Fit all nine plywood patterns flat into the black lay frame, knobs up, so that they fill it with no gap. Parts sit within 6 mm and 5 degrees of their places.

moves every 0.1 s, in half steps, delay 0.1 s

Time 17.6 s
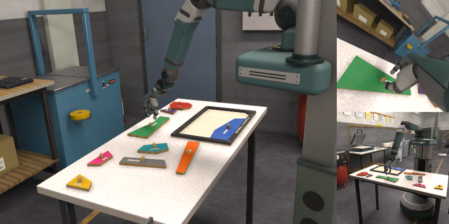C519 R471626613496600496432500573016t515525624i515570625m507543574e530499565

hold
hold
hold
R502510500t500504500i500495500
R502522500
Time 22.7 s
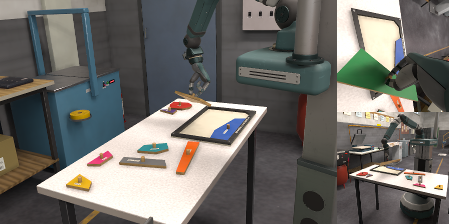C519 R524604612454585474589544486003t517533624i517557625m507545563e552479575

R545520491486554468500
R544522493489554467500
R547526491489552465500
R549530490489550465500
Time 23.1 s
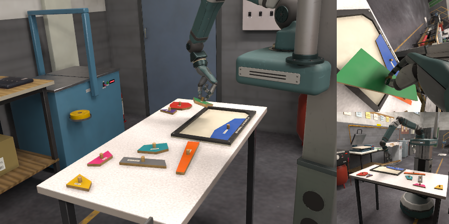C519 R535609611467593482583520448003t517533624i517557625m507545563e554487580

R547534491491544467500
R540536492492536472500
R530536494496524481500
R519532496498514489500
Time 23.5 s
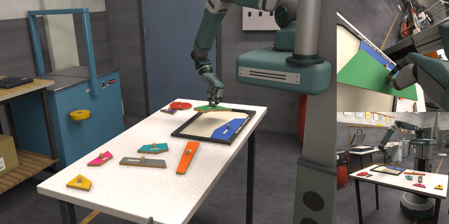C519 R544616610482597484568501427003t517533624i517557625m507545563e556497584

R509522498499506496500
R502512498
R500506498
hold
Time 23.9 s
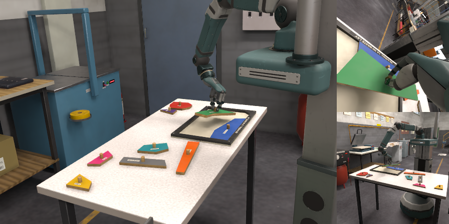C519 R545620609483597484566499425003t517533624i517557625m507545563e556500585

hold
hold
R500498502498498502500
R501496504493494505500
R502498509488488508500
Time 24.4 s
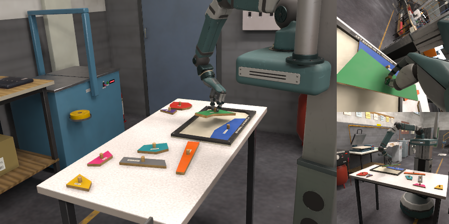C519 R545620609483597482567499426003t517533624i517557625m507545563e557501585

R502504509487486512500
R501522506490490508500
R498538502
R495546495500498500500
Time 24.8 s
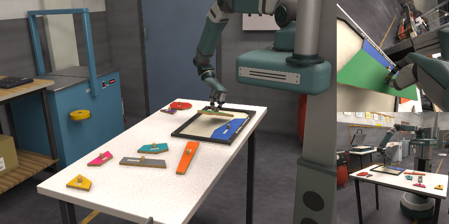C519 R546622611479594473573497432003t517533624i517557625m507545563e557508586

R490544488502500498500
R490540488
R494534491502500498500t499510497
R499522494
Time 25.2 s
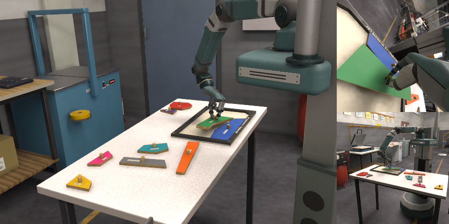C519 R544631608481595474574497432003t517533624i517557625m507545563e555515586

R502512490
R503504486502500500500
R503500484
R503498486
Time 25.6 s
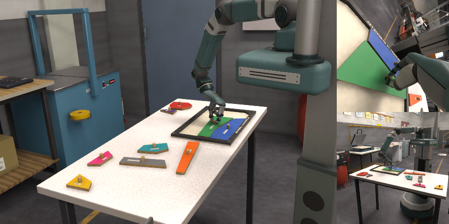C519 R544634606481595475574497432003t516533624i517557625m507545563e555514586

R504500493
hold
R500500498
hold
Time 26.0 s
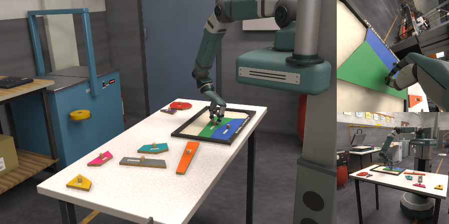C519 R544634605481595476574497432003t516533624i517556625m507545563e555513586

hold
Rt500507498i500494498
Rt500502499i500498499
Rt500499500i500501500
Rt500497500i500503500
Rt500496500i500505500
Rt499490500i499512500m500498503
Rt500493500m500499504
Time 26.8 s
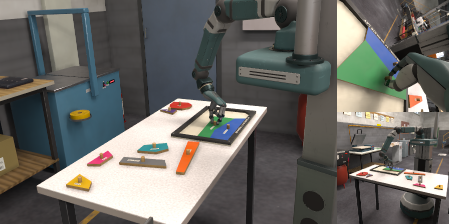C519 R544634605481595475574497432009t516529624i517560625m507545563e554513585

Rt500497500m500499508
hold
Rt500501500m499500506
R500498500i499500500m499500504
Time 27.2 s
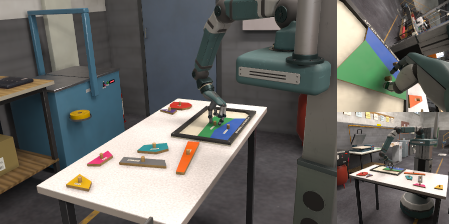C519 R544634605481595475574497432018t516524624i516569625m507544570e555513585

R500488500
R498478500500500500500m500500502
R492464488501492504500
R485454474503482513500
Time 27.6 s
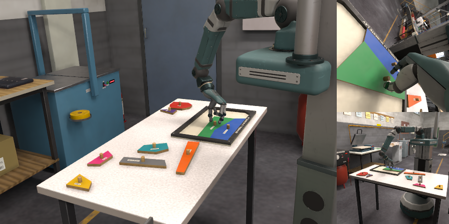C519 R544631604481595475574498433017t516524624i515570625m506543574e554508585

R476458460507468524500
R470472449507456532500
R470482447509450537500
R473488451511448537500
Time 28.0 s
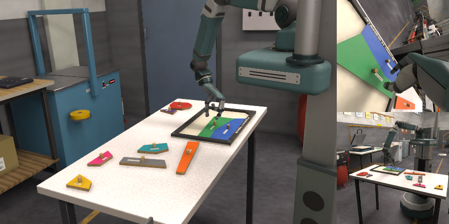C519 R538623595469591473587516454018t516524624i515570625m506543574e550491579

R477492456511446535500
R478494459511446533500
R478494461512444531500
R477494462514444532500
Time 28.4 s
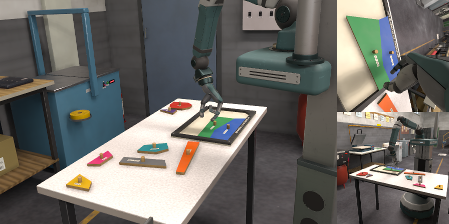C519 R533621585458584466591542493018t516524624i515570625m506543574e547481573

R479496463514444530500
R481496463515442526500
R481498465515442524500
R480498467518442522500
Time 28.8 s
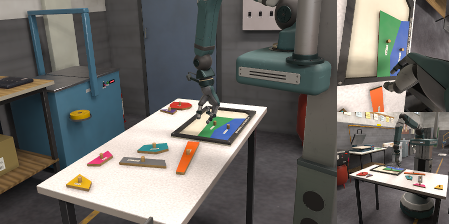C519 R528620577458580457574558534018t516524624i515570625m506543574e544476568

R480498467518442520500
R481498465520440521500
R481502465521440519500
R479502465521442517500
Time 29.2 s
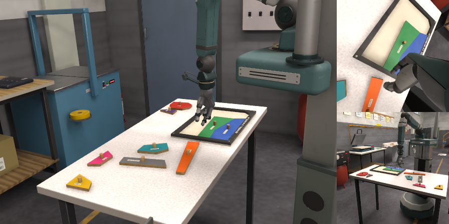C519 R524620569466580451542560568018t516524624i515570625m506543574e541474563

R479502463521442515500
R478502461524442513500
R478504459524442513500
R478506459524442511500
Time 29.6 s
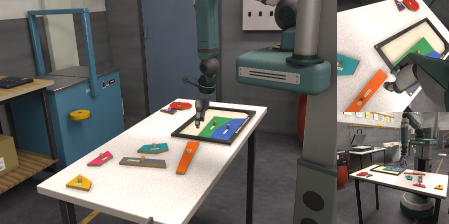C519 R520621562479585453502549587018t516524624i515570625m506543574e535475559

R479506457526442512500
R477506454526442512500
R477506452527442510500
R476506450529442510500
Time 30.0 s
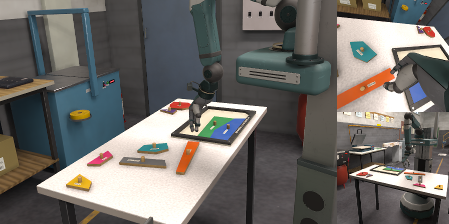C519 R516622553490593463460530587018t516524624i515570625m506543574e528479553

R479508446529444510500
R479510446529446510500
R480510449525452509500
R483510454521460508500
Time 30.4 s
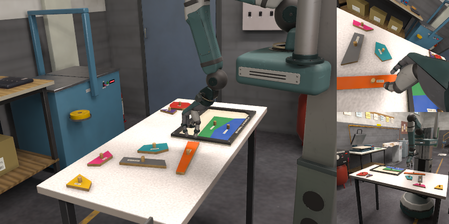C519 R512624544495598481427509567017t516524624i515570625m506543574e520485545

R487510465515472505500
R491508474509480504500
R493506484505488503500
R498506489
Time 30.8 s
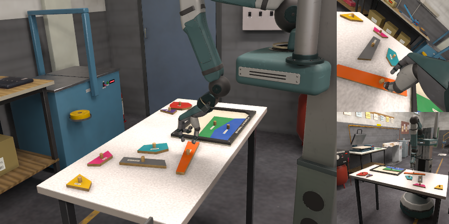C519 R510626537495599491415500552017t516524624i515570625m506543574e516490540

R499504496500498500500
hold
hold
hold
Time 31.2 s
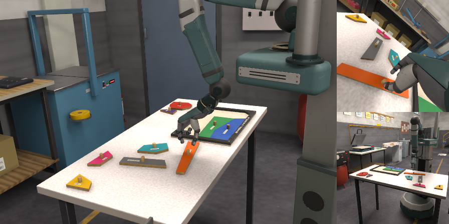C519 R510627537494599491414500550017t516524624i515570625m506543574e516490540

R500510500t499505500i500495500
R500522500
R500532500t500505500i500495500
R498536500t500504500i500494500
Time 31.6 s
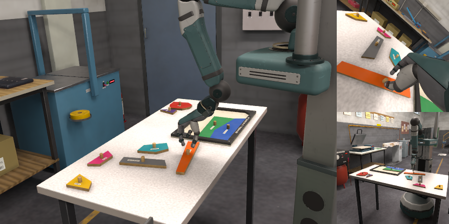C519 R510631536495599491414500551011t515528624i515565626m506544574e515495540

R500530498t500504500i500495500
R500518500t500504500i501494500
R500508500t500504500i501494500
Rt500504500i501494500
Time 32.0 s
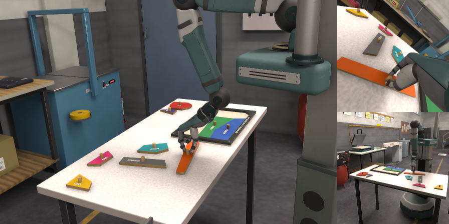C519 R509635536494599491414500550004t515533624i516559626m506544574e514500540

Rt500501500i500498500
Rt500504499i500495498m500500499
Rt501508497i501492496m500500497
Rt501510497i502490496
Rm500500497
Rt501510497m500500497
R500498500i501490497m500500497
